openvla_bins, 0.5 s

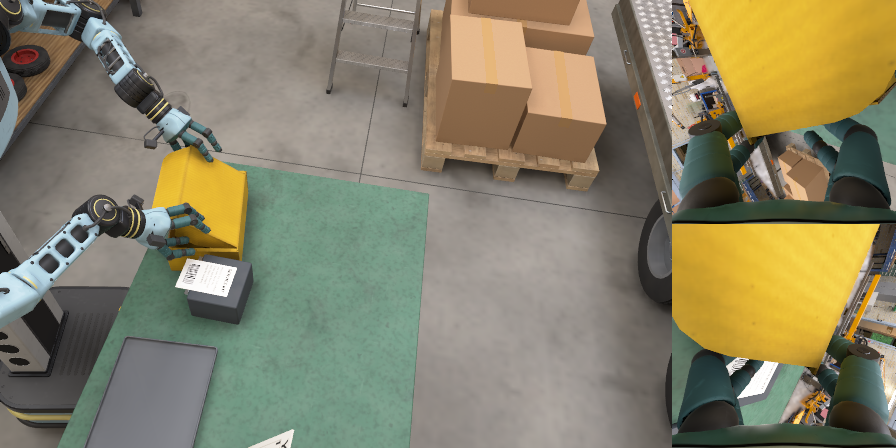R -308 23 1243, 65 17 74, 58 -74 -34, 48, tips 19 -31 131, 19 33 131, -19 32 131, -19 -32 132. L -314 -164 1391, 66 66 35, -60 18 78, 48, tips 19 32 131, 19 -33 131, -19 -32 131, -19 32 131. Base. Camera 1135, 6 -62 -78

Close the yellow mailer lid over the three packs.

126 134 128 128 133 123 98 128 128 128 128 128 128 128 128 128 128 128 128 126 126 133 129 134 124 73 128 128 128 128 129 128 128 128 128 128 128 128 128 128 128
